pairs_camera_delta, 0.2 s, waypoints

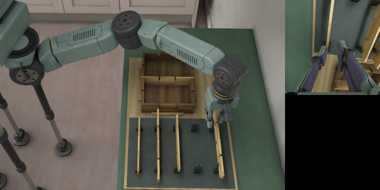R 229 75 1177, -1 57 82, -99 10 -8, 24. Camera 1147, 0 -57 -82

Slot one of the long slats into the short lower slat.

position x=+11 y=+21 z=-2 rotation rx=+0.0 ry=+4.1 rz=+5.1
